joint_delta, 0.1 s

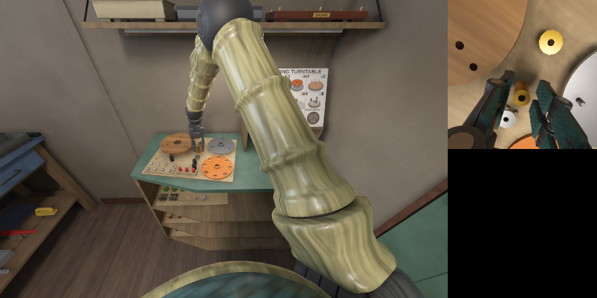R joints 131 1 -1 89 1 -41 16, 834 -238 47, 1 1 -100, -31 -95 -1, 33. Torso joints 634. Camera 126 -40 614, 69 -36 -63, -46 -89 0

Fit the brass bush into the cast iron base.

R501500500501500500500467
